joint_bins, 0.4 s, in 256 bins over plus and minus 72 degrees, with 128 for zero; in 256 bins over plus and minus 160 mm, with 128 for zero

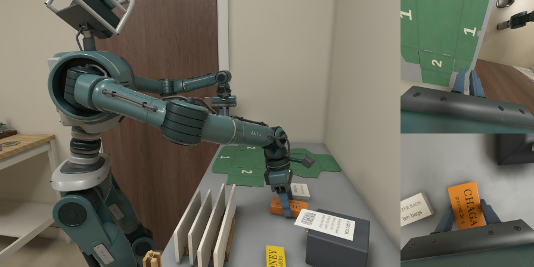R joints 74 43 -94 72 68 -67 69, 579 -331 20, 21 -15 -97, -56 -83 1, 57. L joints 71 37 -63 78 72 -101 -79, 549 247 153, 1 0 -100, -91 41 -1, 12. Torso joints 448. Base. Camera 219 -963 434, 16 95 -26, 98 -18 -4

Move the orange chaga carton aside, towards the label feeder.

128 128 128 127 128 128 128 128 128 128 128 128 128 128 128 29 128 128 128 128
